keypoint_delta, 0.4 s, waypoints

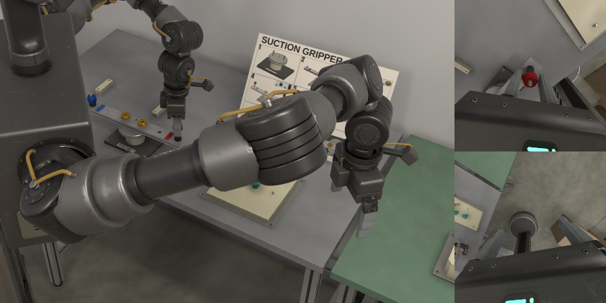R 256 893 847, 0 100 0, 26 0 -97, 110. L -97 1189 1420, 0 100 0, 0 0 -100, 34. Base. Camera 1311, 2 67 74, 100 -3 0

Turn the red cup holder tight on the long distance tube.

R500500500500500500500500500 L500500500506501535493501465 B500500500
